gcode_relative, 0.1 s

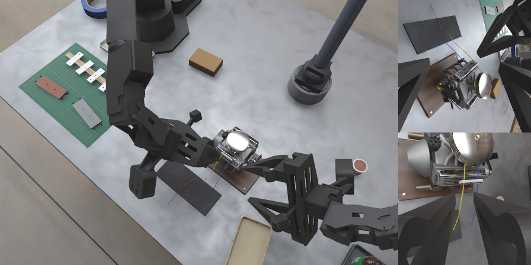R 343 -77 119, -34 54 -77, 14 84 53, 17. L 356 18 151, 3 -83 -56, -39 -52 75, 66. Camera 528 27 660, -36 -26 -90, -57 82 -1

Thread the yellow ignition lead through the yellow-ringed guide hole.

T1 G91 G1 X7.7 Y-5.8 Z11.6 A-0.2 B0.2 C0.1 S34.4
T2 G91 G1 X2.4 Y3.9 Z1.0 A0.1 B0.2 C0.0 S66.0
